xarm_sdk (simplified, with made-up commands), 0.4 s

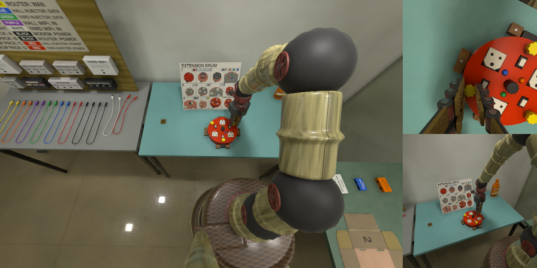R 502 -34 60, 0 -1 -100, -36 93 0, 17. Base. Camera 40 186 856, 45 -4 -89, -8 -100 0
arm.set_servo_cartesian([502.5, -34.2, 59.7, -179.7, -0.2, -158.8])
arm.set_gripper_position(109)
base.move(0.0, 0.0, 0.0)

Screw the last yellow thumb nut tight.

arm.set_servo_cartesian([502.5, -33.7, 60.1, -179.7, -0.3, -161.0])
arm.set_gripper_position(181)
